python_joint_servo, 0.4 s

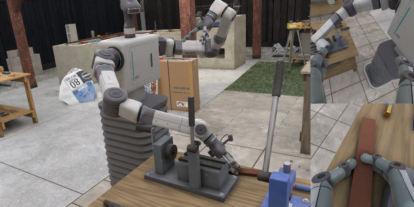R joints 64 43 -81 68 -125 32 -77, 723 -260 19, 67 12 -73, 36 -91 18, 17, tips 0 -19 144, 12 5 141, -12 25 147. L joints 78 40 -46 100 -53 92 -135, 379 58 515, -31 -72 -62, -92 40 -1, 126, tips 0 75 145, 12 -74 147, -12 -74 147. Torso joints 347. Camera 1112 -1354 704, -55 77 -31, 83 56 -9
right.servo_j([1.121, 0.751, -1.419, 1.187, -2.189, 0.560, -1.340])
right.gripper.move(0.017)
right.move_thumb(0.000, -0.019, 0.144)
right.move_index(0.012, 0.005, 0.141)
right.move_middle(-0.012, 0.025, 0.147)
left.servo_j([1.366, 0.703, -0.800, 1.743, -0.934, 1.612, -2.364])
left.gripper.move(0.126)
left.move_thumb(0.000, 0.075, 0.145)
left.move_index(0.012, -0.074, 0.147)
left.move_middle(-0.012, -0.074, 0.147)
torso.move(0.347)

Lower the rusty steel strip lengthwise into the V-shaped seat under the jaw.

right.servo_j([1.158, 0.804, -1.403, 1.277, -2.177, 0.632, -1.319])
right.gripper.move(0.002)
right.move_thumb(0.000, -0.006, 0.140)
right.move_index(0.012, 0.009, 0.143)
right.move_middle(-0.012, 0.004, 0.140)
left.servo_j([1.365, 0.705, -0.799, 1.747, -0.933, 1.611, -2.362])
